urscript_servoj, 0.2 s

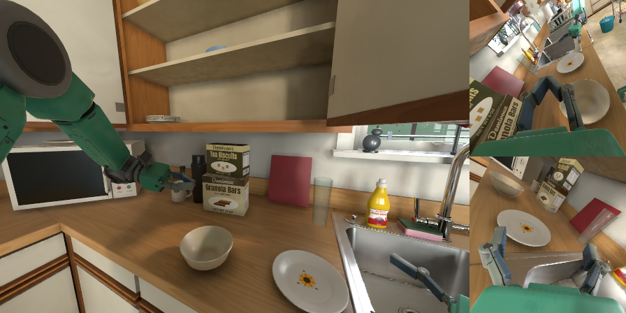R joints 135 35 18 130 110 -49 -25, 480 -123 83, 52 85 -7, 83 -47 31, 116. L joints 153 12 -30 105 73 -96 21, 482 326 220, 26 -95 -19, -91 -18 -37, 0. Torso joints 232. Base. Camera 128 37 379, 91 39 -17, 39 -92 0
servoj([2.3581, 0.6137, 0.3169, 2.2740, 1.9150, -0.8486, -0.4394]) # right
rq_move(0) # right
servoj([2.6787, 0.2103, -0.5207, 1.8270, 1.2804, -1.6768, 0.3701]) # left
rq_move(255) # left
set_torso([0.232])
set_base([0.000, 0.000, 0.0000])

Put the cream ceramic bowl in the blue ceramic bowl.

servoj([2.6760, 0.2139, -0.5201, 1.8297, 1.2717, -1.6804, 0.3624]) # left
rq_move(222) # left
